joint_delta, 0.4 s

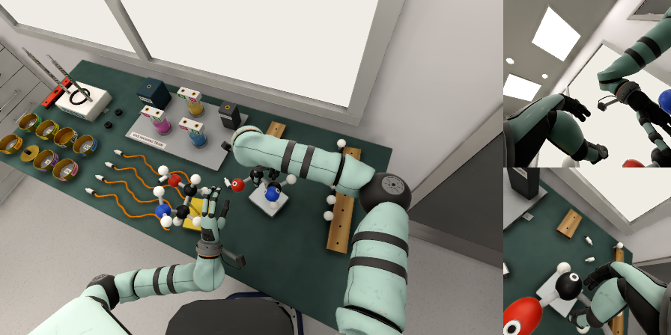R joints 78 42 -65 96 119 -129 160, 477 -110 144, -33 25 -91, 59 -70 -40, 46, tips 12 10 104, 17 69 105, 4 69 105. L joints 32 26 -72 118 -58 -90 131, 409 -2 205, 94 -31 -11, -18 -19 -97, 53, tips 12 -6 104, 18 -71 105, 3 -72 105. Torso joints 290. Base. Camera 148 -155 850, 46 10 -88, -2 -99 -13

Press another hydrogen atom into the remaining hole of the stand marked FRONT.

R506502500497507498498501t500499500i501500500m500500500 Lt500501500i500500500m500499500 B500500500
